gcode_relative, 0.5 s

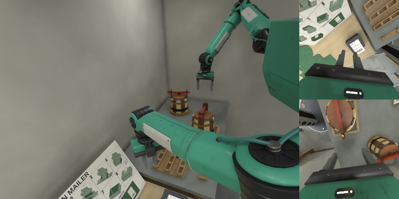R 287 -523 292, 0 0 -100, 90 -43 0, 80. L 659 100 272, 0 0 -100, -94 -34 0, 26. Base. Camera 593 553 770, 8 -90 -44, -99 -3 -11

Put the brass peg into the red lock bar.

M2
